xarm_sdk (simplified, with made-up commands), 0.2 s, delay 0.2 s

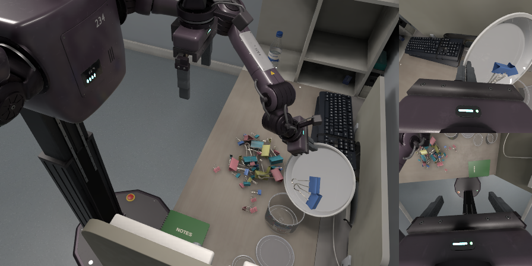R 376 12 1355, 0 0 -100, 0 -100 0, 110. L 692 248 993, 63 37 -68, 24 -93 -28, 2. Camera 563 -461 1747, -23 62 -75, 93 36 1
right.set_servo_cartesian([375.7, 12.5, 1354.8, 179.8, 0.1, 0.0])
right.set_gripper_position(850)
left.set_servo_cartesian([691.8, 248.5, 993.0, -157.4, -42.5, -1.2])
left.set_gripper_position(17)

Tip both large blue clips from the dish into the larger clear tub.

right.set_servo_cartesian([375.9, 12.2, 1354.8, 179.9, 0.1, 0.0])
left.set_servo_cartesian([682.1, 241.1, 998.9, -151.7, -45.3, -5.1])
left.set_gripper_position(0)
